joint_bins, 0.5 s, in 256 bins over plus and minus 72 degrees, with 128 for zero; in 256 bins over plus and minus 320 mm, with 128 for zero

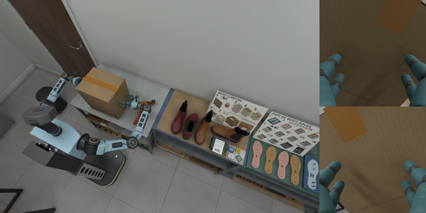R joints 42 45 -32 70 143 -85 30, 527 -189 228, -2 100 0, 91 2 -42, 100, tips 19 -58 131, 19 58 131, -19 58 131, -19 -58 131. L joints 33 40 -16 74 133 -87 36, 520 197 227, 2 -100 0, -91 -2 42, 100, tips 18 58 131, 19 -58 131, -19 -58 131, -19 58 131. Torso joints 717. Base. Camera 24 -763 1482, 41 19 -89, 42 -91 0

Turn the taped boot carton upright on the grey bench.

131 124 127 130 125 131 130 228 128 128 128 128 128 128 128 128 128 128 128 128 126 128 129 138 126 136 131 228 128 128 128 128 128 128 128 128 128 128 128 128 128 128 128 128
